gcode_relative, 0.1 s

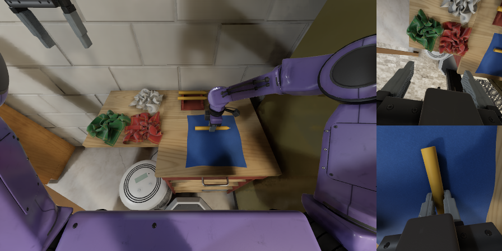R 499 -124 870, 0 0 -100, 100 0 0, 20. L 510 331 1266, 0 0 -100, 0 -100 0, 94. Base. Head 0 54. Camera 123 0 1411, 58 0 -81, 0 -100 0

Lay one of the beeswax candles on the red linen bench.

T1 G91 G1 X0.1 Y-0.5 Z-1.0 A0.0 B0.0 C0.0 S16.8
